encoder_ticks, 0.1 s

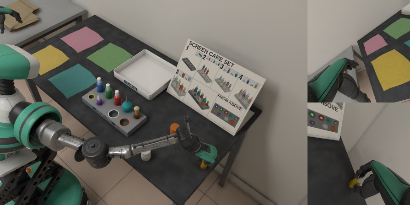R joints 34 98 -4 47 82 -64 15, 425 -838 49, 0 0 -100, 53 -85 0, 18, tips 14 29 124, 25 61 126, 6 63 125, -10 40 62, -21 39 56. L joints 147 86 -74 112 94 -101 26, 469 382 215, 0 0 -100, -100 0 0, 96, tips 15 12 123, 21 -106 124, 4 -106 125, -13 -107 122, -28 -104 102. Torso joints 60. Base. Camera -216 -1005 1124, 55 37 -75, 56 -83 1
2439,3161,2005,2578,2979,1318,2216,18,14,29,124,25,61,126,6,63,125,-10,40,62,-21,39,56,3716,3027,1206,3317,3117,902,2342,96,15,12,123,21,-106,124,4,-106,125,-13,-107,122,-28,-104,102,60,0,0,2048

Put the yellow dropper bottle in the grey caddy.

2439,3161,2005,2578,2978,1318,2216,3,16,41,121,23,54,123,6,59,123,-10,40,59,-20,39,55,3716,3027,1206,3317,3117,902,2342,96,15,12,123,21,-106,124,4,-106,125,-13,-107,122,-28,-104,102,60,0,0,2048
